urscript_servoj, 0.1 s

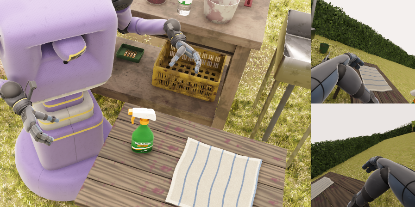R joints -8 10 -13 142 3 -48 67, 445 -138 169, 51 71 -48, 85 -51 14, 83, tips 17 -11 104, 26 92 107, 7 92 107. L joints -22 16 49 139 69 -50 48, 383 415 219, 68 -64 -37, -70 -72 -4, 83, tips 17 11 104, 26 -92 107, 7 -92 107. Torso joints 245. Camera 1265 -269 1184, -57 37 -73, 46 88 9
servoj([-0.1413, 0.1706, -0.2244, 2.4699, 0.0492, -0.8425, 1.1770]) # right
rq_move(0) # right
set_thumb([0.017, -0.011, 0.104]) # right
set_index([0.026, 0.092, 0.107]) # right
set_middle([0.007, 0.092, 0.107]) # right
servoj([-0.3876, 0.2714, 0.8539, 2.4189, 1.2070, -0.8715, 0.8303]) # left
rq_move(0) # left
set_thumb([0.017, 0.011, 0.104]) # left
set_index([0.026, -0.092, 0.107]) # left
set_middle([0.007, -0.092, 0.107]) # left
set_torso([0.245])

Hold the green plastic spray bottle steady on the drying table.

servoj([-0.1385, 0.1706, -0.2240, 2.4670, 0.0501, -0.8431, 1.1773]) # right
servoj([-0.3644, 0.2792, 0.7944, 2.4243, 1.1121, -0.8834, 0.9135]) # left
